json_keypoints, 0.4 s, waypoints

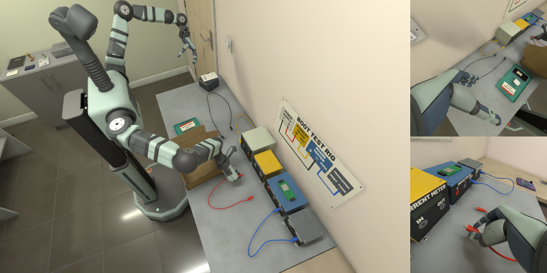R 501 -415 67, 51 9 -85, -8 -99 -15, 2, tips 13 29 104, 13 51 105, 6 37 57, -9 35 50. L 473 250 372, -61 -42 -67, -79 23 57, 81, tips 13 10 103, 18 -89 104, 3 -89 105, -11 -90 102. Base. Camera 273 -797 1034, 13 58 -81, 93 -34 -10
{"right": {"points": [439.8, -425.2, 169.8, 502.2, -403.5, 69.1, 500.4, -425.6, 65.7], "thumb": [12.9, 29.0, 103.7], "index": [13.2, 51.3, 104.6], "middle": [5.6, 36.8, 56.5], "ring": [-8.5, 34.9, 50.5]}, "left": {"points": [546.1, 299.6, 453.1, 433.4, 261.0, 400.8, 512.7, 238.1, 343.4], "thumb": [12.6, 10.3, 103.3], "index": [17.7, -89.0, 104.3], "middle": [3.3, -89.5, 105.3], "ring": [-10.6, -90.1, 102.1]}, "base": [0.0, 0.0, 0.000]}

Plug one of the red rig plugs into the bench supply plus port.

{"right": {"points": [465.4, -357.1, 179.1, 526.5, -319.6, 82.3, 526.0, -338.8, 76.7], "thumb": [13.3, 31.9, 102.9], "index": [13.8, 48.3, 103.8], "middle": [5.6, 36.8, 56.3], "ring": [-8.6, 34.9, 50.0]}, "left": {"points": [545.7, 300.1, 453.0, 433.0, 261.4, 400.8, 512.4, 238.5, 343.4]}, "base": [0.0, 0.1, 0.000]}
